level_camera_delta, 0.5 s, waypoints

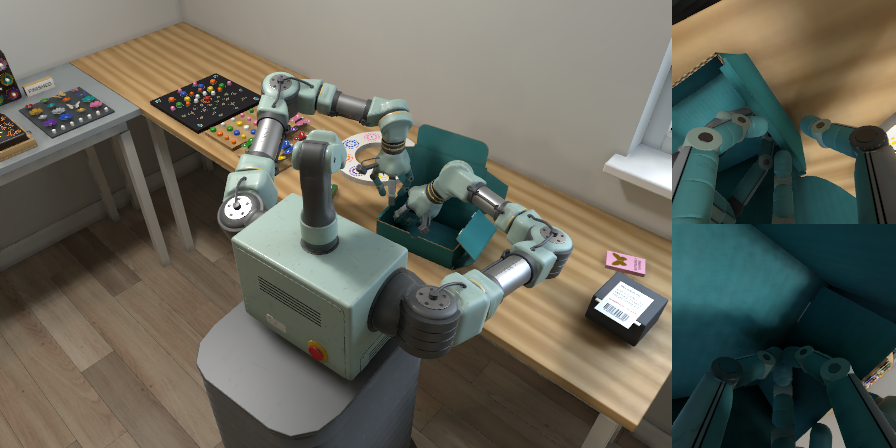R 152 1005 1157, -48 81 34, -66 -59 46, 0, tips 0 -9 147, 7 2 147, -6 2 147. L 124 942 1181, 1 100 0, -82 1 57, 35, tips 0 26 147, 21 -13 146, -22 -14 147. Base. Camera 1032, -2 66 75, 100 3 0

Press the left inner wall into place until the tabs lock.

R492504507500500500501t500505497i494498497m507497497 L500512501501499502505t500500500i501497501m494502502 B500500500
